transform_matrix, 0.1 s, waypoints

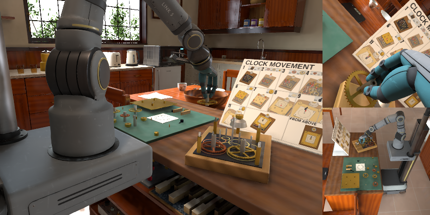R 501 3 159, 4 1 -100, 100 -1 4, 5, tips 13 29 105, 20 48 105, 5 46 105. Base. Camera -146 -468 323, 66 71 -26, 74 -68 1
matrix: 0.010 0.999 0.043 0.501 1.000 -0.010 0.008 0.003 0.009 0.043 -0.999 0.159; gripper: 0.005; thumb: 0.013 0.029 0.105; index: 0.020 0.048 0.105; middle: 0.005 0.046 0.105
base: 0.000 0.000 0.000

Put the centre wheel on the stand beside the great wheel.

matrix: 0.225 0.974 0.039 0.472 0.974 -0.225 -0.007 -0.097 0.002 0.040 -0.999 0.186; gripper: 0.000; thumb: 0.014 0.036 0.102; index: 0.019 0.043 0.104; middle: 0.005 0.043 0.103
